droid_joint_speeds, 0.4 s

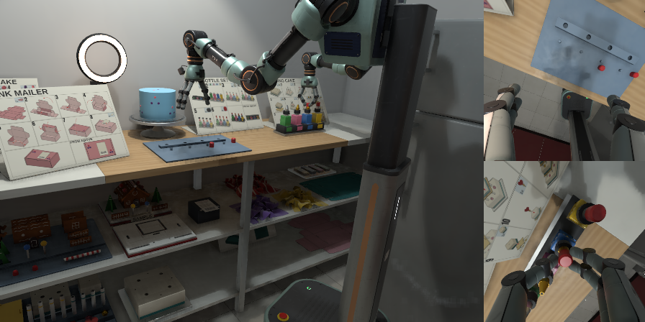R joints 24 44 65 38 -99 149, 478 -573 157, -6 -1 -100, -97 -25 6, 15, tips 0 -17 145, 12 16 146, -12 13 146. L joints 38 -6 78 -5 -115 91, 589 196 220, 0 0 -100, 0 -100 0, 126, tips 0 75 145, 12 -74 147, -12 -74 147. Torso joints 891. Base. Camera -379 1213 466, 55 -77 -32, -80 -60 6

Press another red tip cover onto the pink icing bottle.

[-0.13, 0.11, 0.40, 0.21, -0.16, 0.05, 0.75, 0.000, -0.015, 0.000, 0.000, 0.015, 0.000, 0.000, 0.022, 0.000, -0.01, 0.00, 0.01, 0.00, 0.00, 0.00, 0.00, 0.000, 0.000, 0.000, 0.000, 0.000, 0.000, 0.000, 0.000, 0.000, 0.000, 0.000, 0.000, 0.000]
